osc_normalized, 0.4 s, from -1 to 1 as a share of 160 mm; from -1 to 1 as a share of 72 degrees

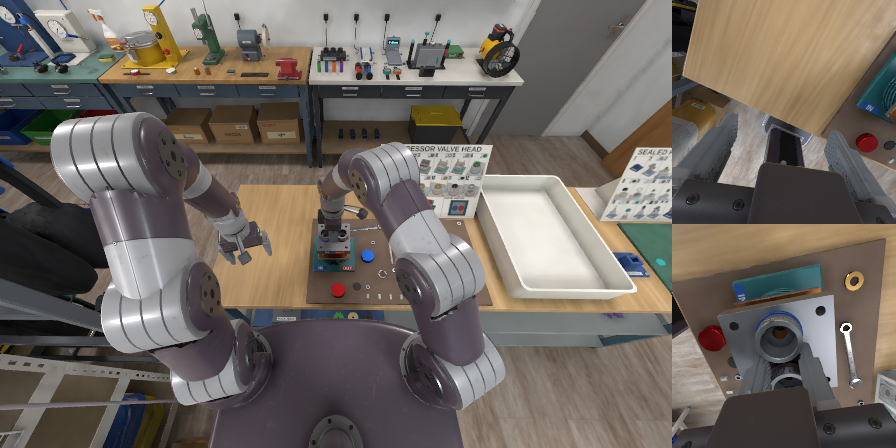R 458 9 158, -2 -1 -100, 100 -1 -2, 32. L 352 249 215, 0 0 -100, 27 -96 0, 94. Base. Head 0 55. Camera 16 1 852, 57 0 -82, 0 -100 0

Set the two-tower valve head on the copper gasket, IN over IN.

[0.001, -0.001, -0.113, 0.000, 0.000, 0.000, 0.97, 0.000, 0.000, 0.000, 0.000, 0.000, 0.000, -1.00, 0.000, 0.000, 0.000, 0.000, 0.000]
